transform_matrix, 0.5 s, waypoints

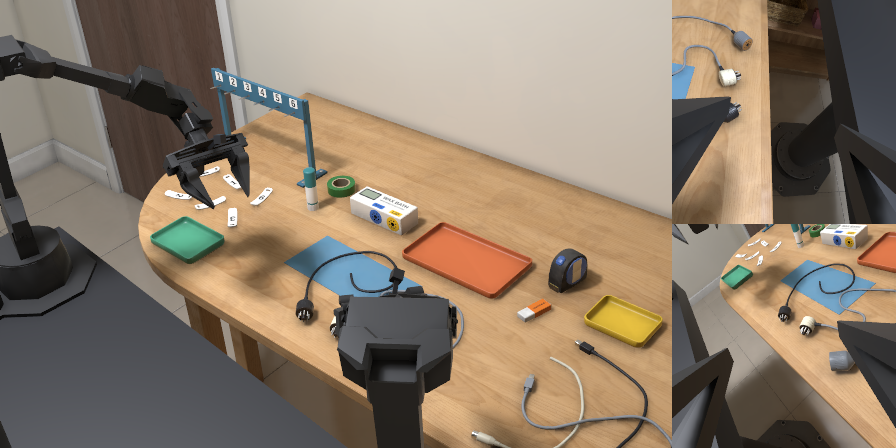R 309 -156 231, 35 83 -43, 88 -45 -14, 66. L 345 232 234, -16 -79 -59, -99 15 7, 66. Camera -359 -907 1051, 53 64 -56, 73 -68 -8
right matrix: 0.312 0.882 0.353 0.309 0.327 -0.449 0.831 -0.156 0.892 -0.144 -0.429 0.231; gripper: 0.066
left matrix: -0.031 -0.986 -0.162 0.345 -0.594 0.148 -0.791 0.232 0.804 0.072 -0.590 0.234; gripper: 0.066

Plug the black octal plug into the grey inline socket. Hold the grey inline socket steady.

right matrix: -0.032 0.999 -0.022 0.348 0.502 0.035 0.864 -0.142 0.864 0.017 -0.502 0.181
left matrix: -0.179 -0.915 -0.362 0.376 -0.613 0.392 -0.686 0.191 0.770 0.099 -0.631 0.184
